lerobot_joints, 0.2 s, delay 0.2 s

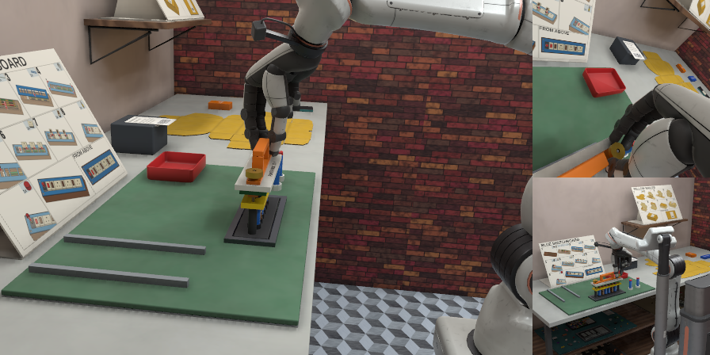R joints -5 -9 95 -58 90 35, 542 -62 130, 0 0 -100, 59 -81 0, 22, tips 21 45 177, 34 87 178, 9 87 178, -14 57 94, -30 56 84. Torso joints 196. Base. Camera 439 895 368, 10 -95 -30, -99 -12 4
{"j1.pos": -4.8, "j2.pos": -9.3, "j3.pos": 94.9, "j4.pos": -58.4, "j5.pos": 90.0, "j6.pos": 34.8, "grip.pos": 16, "thumb_x.pos": 21.3, "thumb_y.pos": 44.5, "thumb_z.pos": 176.8, "index_x.pos": 33.6, "index_y.pos": 87.4, "index_z.pos": 178.2, "middle_x.pos": 9.1, "middle_y.pos": 87.3, "middle_z.pos": 177.9, "ring_x.pos": -13.9, "ring_y.pos": 57.0, "ring_z.pos": 94.0, "little_x.pos": -30.1, "little_y.pos": 55.9, "little_z.pos": 84.2, "t1.pos": 195.7, "forward.pos": 0.0, "left.pos": 0.0, "turn_left.pos": 0.0}

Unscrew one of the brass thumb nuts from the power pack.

{"j1.pos": 1.7, "j2.pos": -13.9, "j3.pos": 99.0, "j4.pos": -40.5, "j5.pos": 74.9, "j6.pos": 12.9, "grip.pos": 1, "thumb_x.pos": 24.4, "thumb_y.pos": 74.3, "thumb_z.pos": 165.8, "index_x.pos": 31.7, "index_y.pos": 73.3, "index_z.pos": 172.9, "middle_x.pos": 7.9, "middle_y.pos": 74.0, "middle_z.pos": 171.7, "ring_x.pos": -13.9, "ring_y.pos": 56.9, "ring_z.pos": 90.0, "little_x.pos": -29.6, "little_y.pos": 55.9, "little_z.pos": 80.7, "t1.pos": 195.7, "forward.pos": 0.0, "left.pos": 0.0, "turn_left.pos": 0.0}
